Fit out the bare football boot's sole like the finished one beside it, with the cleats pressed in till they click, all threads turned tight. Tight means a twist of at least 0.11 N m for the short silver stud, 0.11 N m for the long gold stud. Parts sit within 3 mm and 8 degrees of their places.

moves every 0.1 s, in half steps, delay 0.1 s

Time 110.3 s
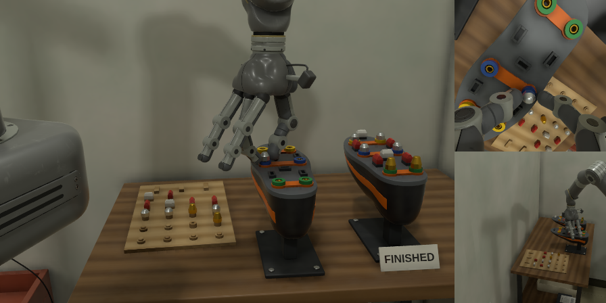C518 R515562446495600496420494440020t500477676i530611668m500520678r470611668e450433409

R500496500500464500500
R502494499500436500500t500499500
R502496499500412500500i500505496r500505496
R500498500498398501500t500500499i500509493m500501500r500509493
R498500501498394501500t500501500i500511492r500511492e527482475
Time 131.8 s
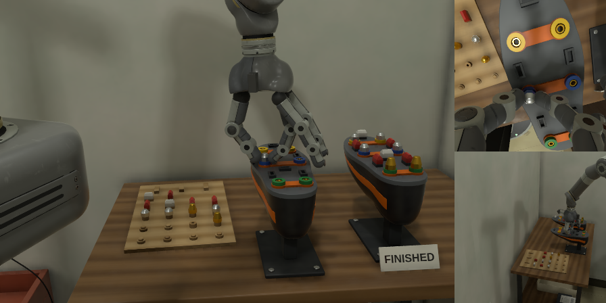C518 R516563446505600498592495461010t500481676i530598675m500515677r470598675e460426398

R502500499500572500500i500496501r500497501e484510516
R502500499500572500500
R502500499500568500500
R502500499500564500500
R502500499500562500500
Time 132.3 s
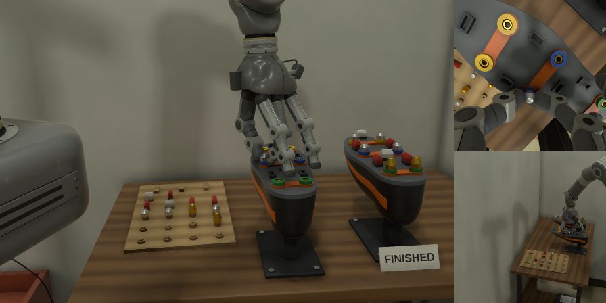C518 R516563446502600495548495413010t500481676i530594676m500515677r470595676e455429403

R502500499499562498500
R502500499499560498500
R502500499500556500500
R502500499500552500500
R502500499500552500500
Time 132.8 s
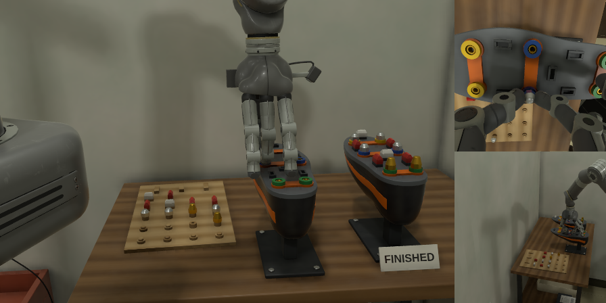C518 R515563446500600495496495400010t500481676i530594676m500515677r470595676e451432407

R502500499500550500500
R502500499500546500500
R502500499499544498500
R502500499499542498500
R501500497500540500500
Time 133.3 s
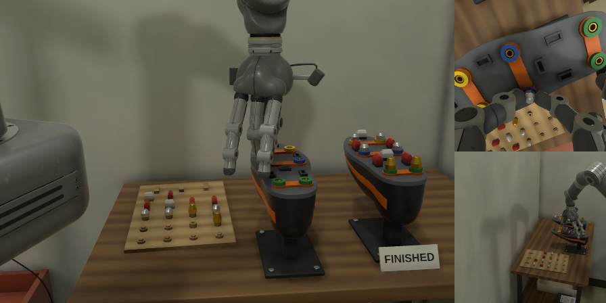C518 R515563446498600495454495411010t500481676i530594676m500515678r470595676e447435411

R501500497500536500500
R501500497500524500500
hold
hold
hold
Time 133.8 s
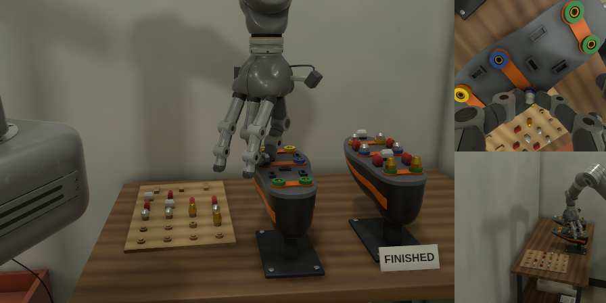C518 R515563446497600496440495420010t500481676i530594676m500515678r470595676e446436412

Rt500520491m500472486
Rt500508497m500489496
Rt500499500m500501500
Rt500498500m500502500
Rt500497500m500503500
R500500500
Rt500498500i500502499m500502500r500502499
hold
R500498500t500500499i500511495m500502500r500511495
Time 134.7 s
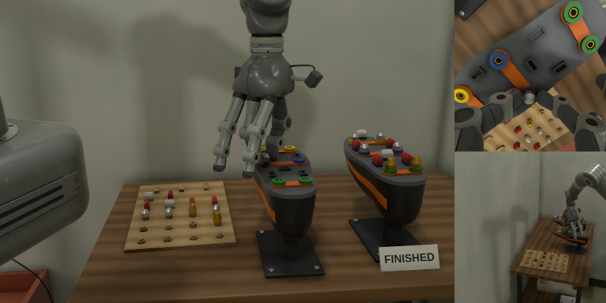C518 R516563446497600496439495421019t500477676i530595676m500519678r470596676e446436412

R500494500498500501500t500501500i500516492r500519489
R500490500498496501500i500520488r500519489
R501492502498474501500i500517488r500515490
R500496500498446501500t500499500i500513491r500510492
R500500500500420500500t500499500i500508494r500506494e525478479
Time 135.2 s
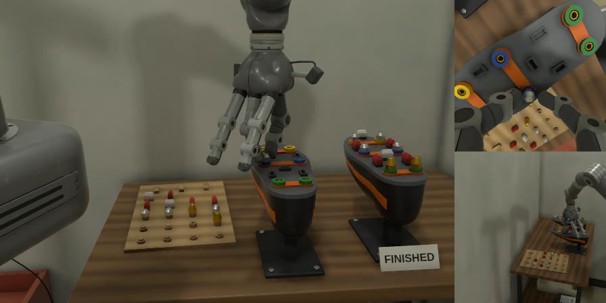C518 R516561446497600494457493410020t500477676i530620661m500521678r470620662e448434410

R500500500500402500500i500505496r500505496
R502500499500394500500r500503497
R500500500500392500500
R498500501500390500500r500505496
R499498498500392500500
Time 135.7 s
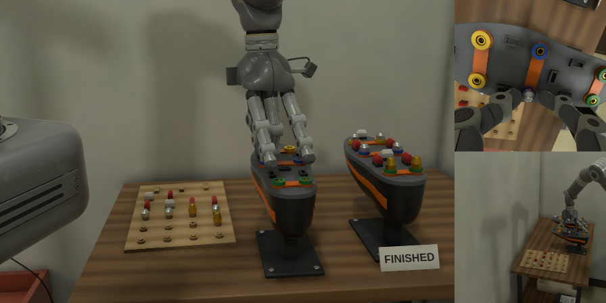C518 R516561446504600494553493416021t500476676i530624657m500521678r470618663e455428403

R500498500500408500500
R500500500498430501500r500505496
R500504500499460503500
R500508500502486503500r500502498
R502508499
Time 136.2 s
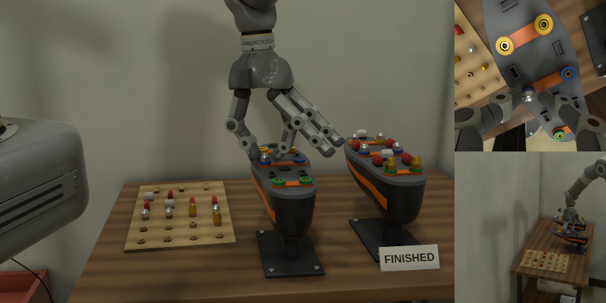C518 R516562446506600497590494457021t500476676i530624657m500521678r470625657e460425398

R500506500t500504500m500497500
Rt500505500m500495500
Rt500501500
Rt500499500m500495500
Rt500504499m500496499r500499500
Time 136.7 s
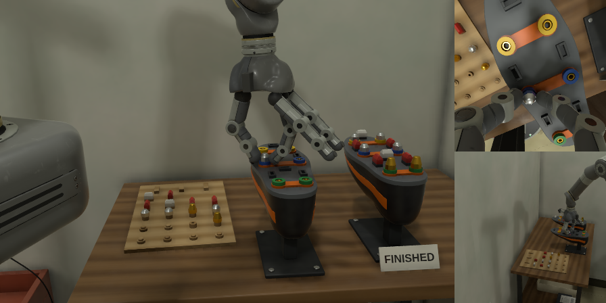C518 R516563446505600498590494456015t500478676i530624657m500516678r470625657e460426399

Rt500507498i500497503m500493497r500496503
Rt500508498i500496504r500495504
hold
Rt500507498m500492497r500497503
Rt500508498i500498501m500491497r500496504
Rt500508497i500498502m500490496r500495504
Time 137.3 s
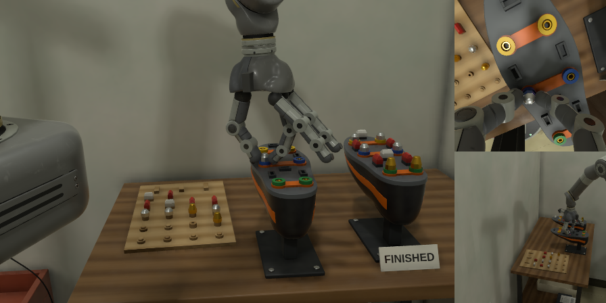C518 R516563446505600498590495456013t500480676i530621661m500516678r470620661e460426399

Rt500509497i500497502m500489496
R502500499500502500500t500510496i500495504m500487495
R502500499500514500500i500496503m500486494r500497502
R500500500500530500500t500511496i500495503m500485494r500496503
R500500500500540500500
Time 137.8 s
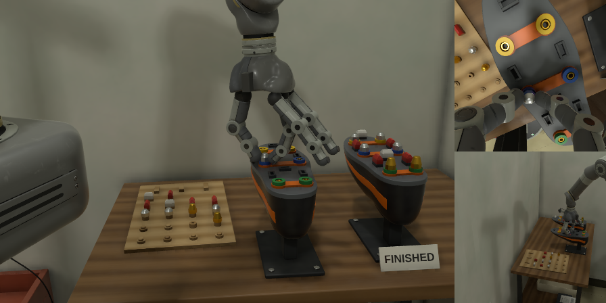C518 R516563446504600497586495450012t500480676i530615665m500515678r470614666e459426399

R502500499500542500500t500512495i500496503m500483493r500496502
R502500499500538500500t500513495i500496503r500497502
R500500500500532500500t500514495m500481492r500497502
R502500499500518500500t500515494i500497502m500480491
R499500498i500497501m500478491r500497501
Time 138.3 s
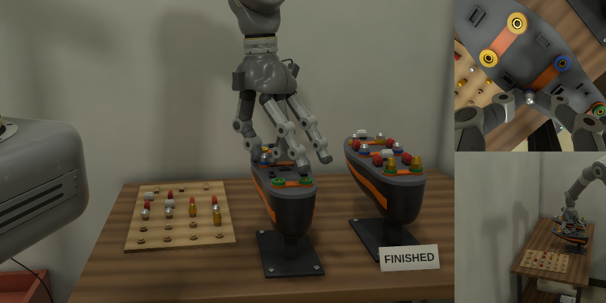C518 R516563446503600496565495424012t500480676i530609669m500516678r470608669e457428402

Rt500516494i500497501m500477490r500497501
Rt500517493i500497501m500476489r500498501
Rt500514494m500480491r500499501
Rt500505498i500501500m500492497r500500501
Rt500499500m500501500r500501500
Rt500498500m500502500
Rt500497500m500503500
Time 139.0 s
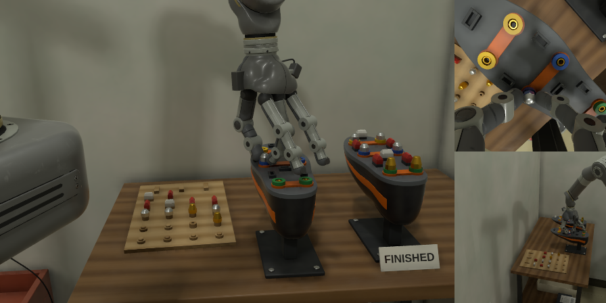C518 R516563446503600496564495424016t500478676i530607670m500517678r470606671e457427402

Rt500496500m500504500
hold
Rt500499500i500504497m500503500r500504497
R500498500i500511493r500511492
R500484500i500514490r500514490
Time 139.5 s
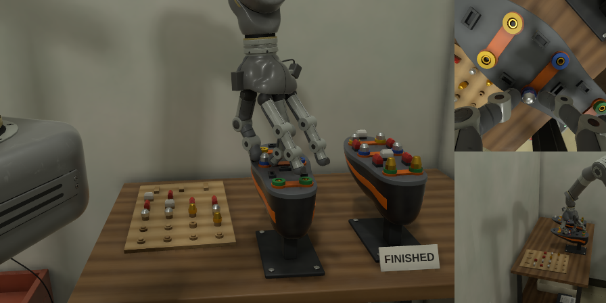C518 R516563446503600496564495423023t500475676i530611667m500522678r470610668e457427402

R498468501i500512491r500512491
R490462510500486500500i500507494r500508493
R477464525499468498500i500504496r500505496
R456478544499444498500i500503498
R440490560500422500500
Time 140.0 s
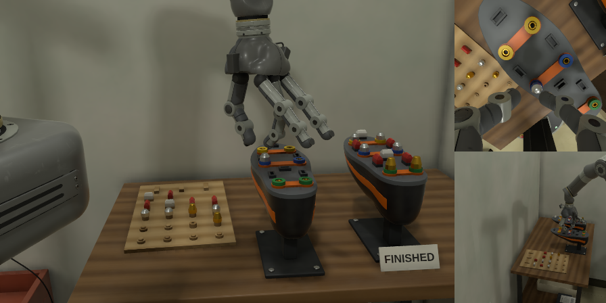C518 R510554451505600497581494441024t500475676i530623658m500522678r470625657e453423398

R434496566500412500500
R432498567500412500500
R438506561500412500500
R447520552500410500500
R466548533500410500500
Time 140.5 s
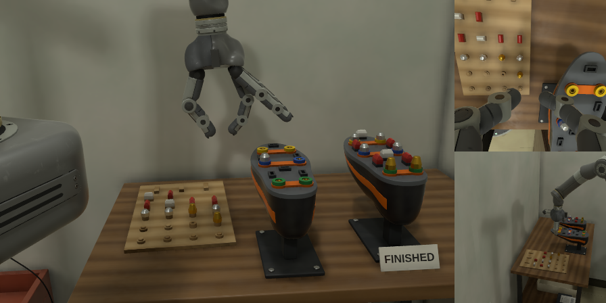C518 R493556468506600501597494523024t500475676i530625657m500522678r470624657e453425400

R486572515500410500500
R498590504501410502500
R502594499501412502500
R502588496503422501500
R501576497503434501500
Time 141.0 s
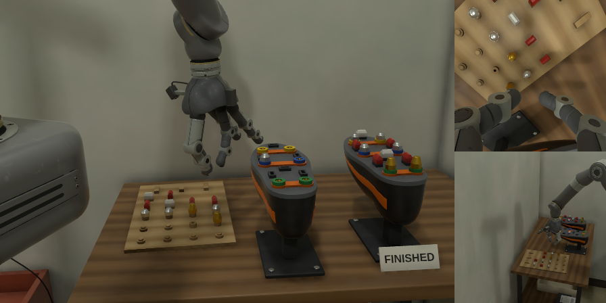C518 R491579470503600505548494588024t500475676i530625657m500522678r470624657e466435406

R501558497502460499500
R502542499500484500500r500500499
R500522500
Rr500501499
Rr500503497
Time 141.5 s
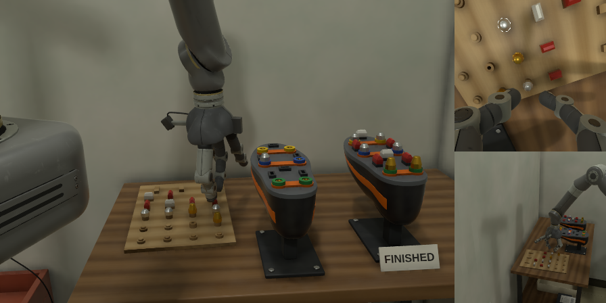C518 R491588470502600505530494595024t500475676i530625657m500522678r470621661e470441409

Rr500503497
R502502499r500505496
R502512499
R500524500503498501500
R500534500r500503497
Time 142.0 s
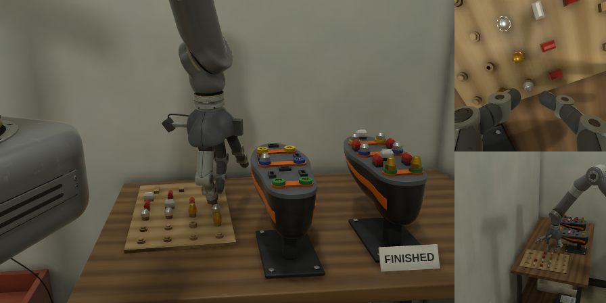C518 R491592470502600507529493595024t500475676i530625657m500522678r470623658e471443410

R501538497500498500500
R500530500
R500522500r500503497
R500510500
hold
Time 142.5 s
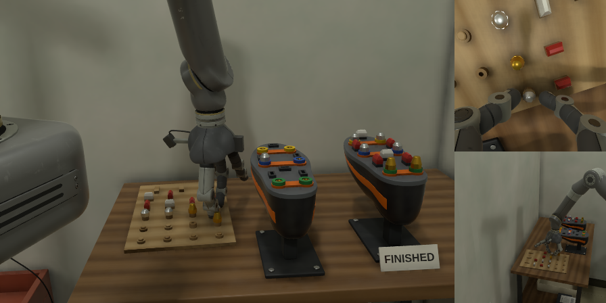C518 R491598470502600506529493596024t500475676i530625657m500522678r470622659e473448413

hold
Rt500504500m500497500r500503497
Rt500506500m500495500
Rm500495500
Rt500506500m500495500r500503497
Rt500503500m500498500
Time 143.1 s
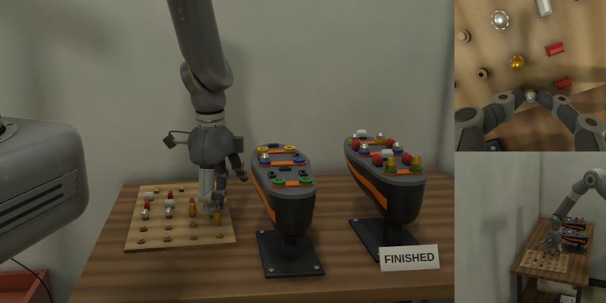C518 R491598470502600506529493596014t500480676i530625657m500518678r470621660e473447413

Rt500503498i500498502m500495498r500502498
Ri500493506r500499500
Rt500504499i500493506m500493498r500498501
Ri500494505r500499501
Ri500495504r500501499
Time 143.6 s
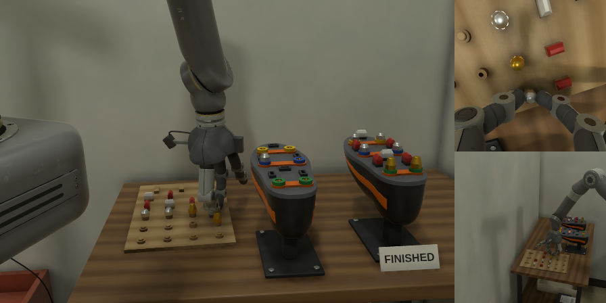C518 R491598470502600506529493596013t500481676i530618663m500517678r470615665e473447413

hold
R500498500
R500482500t500504498i500498501r500497502
R502462499500498500500
R507442496500482500500i500498501r500495503
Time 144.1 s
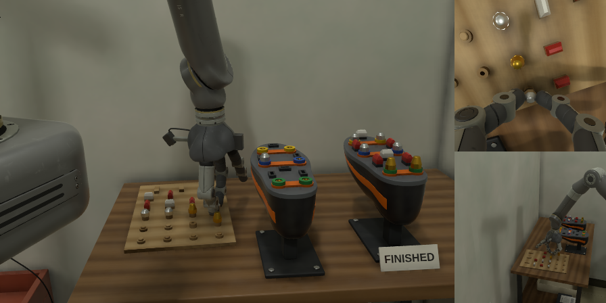C518 R491594470502600507528493596013t500481676i530613666m500517679r470615665e472445411

R514428492500460500500i500497502
R521420488500436500500r500497502
R526416485500420500500
R529414483500414500500
R529414483498412501500
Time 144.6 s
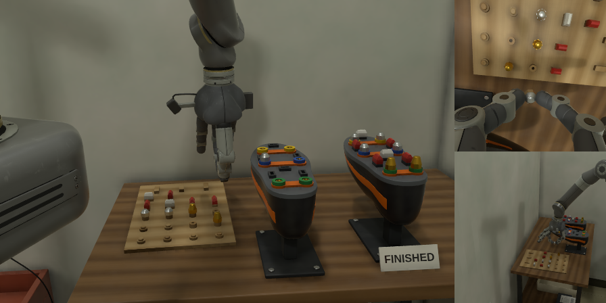C518 R497572466499600507467493594013t500481676i530611668m500517679r470611668e480432395

R529418483498414501500
R533428481498416501500
R538438478498416501500
R549458472500418500500
R561480465500418500500
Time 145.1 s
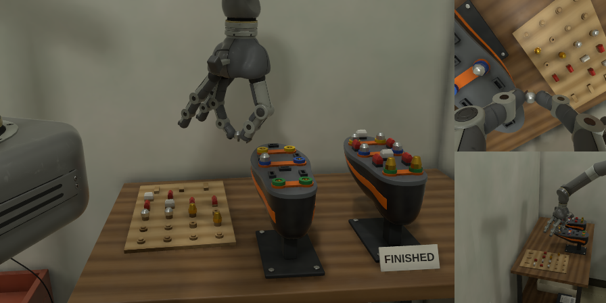C518 R507554460494600504409493541013t500481676i530611668m500517679r470610668e488427380

R569494460498418501500
R573500458497418499500
R572506456499418498500e558532460
R570508457500420500500e559534454
R564512463500432500500e544530468
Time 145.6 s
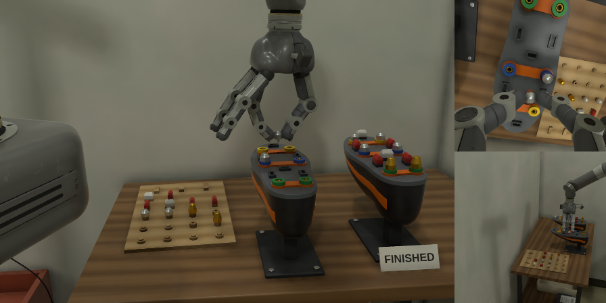C518 R528554447494600498409494459013t500481676i530611668m500517679r470610668e503434370

R536524482500460500500
R509532495500486500500
R500520500
hold
hold
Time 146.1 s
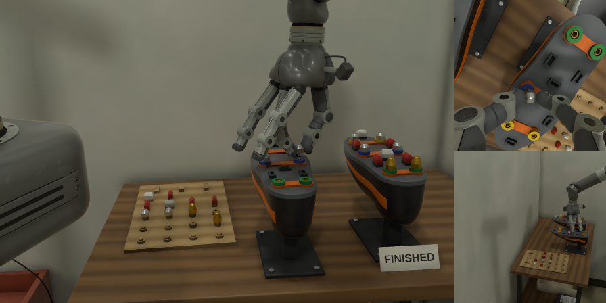C518 R531559446494600497415494448013t500481676i530611668m500517679r470610668e507438369

R500500500
R501502502499500498500
R502508503
R501514506
R500516504
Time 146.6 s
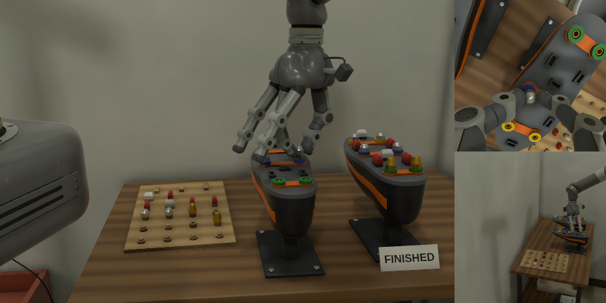C518 R531561447495600497415494448013t500481676i530611668m500517679r470610668e507439370

R501510502
R500504500
hold
hold
R499500498500528500500
R498500497500558500500
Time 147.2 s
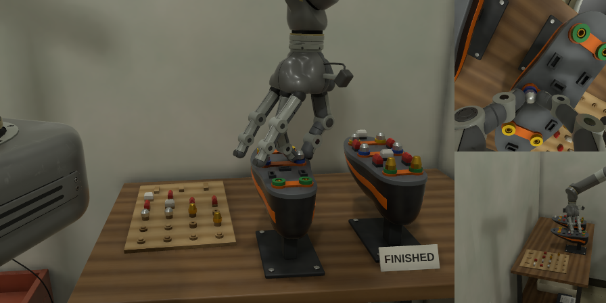C518 R532562447495600497413494451013t500481676i530611668m500517678r470610668e507439370

R499502498500580500500
R499502498500596500500
R499500498500602500500
R499500498500602500500
R497500499500602500500
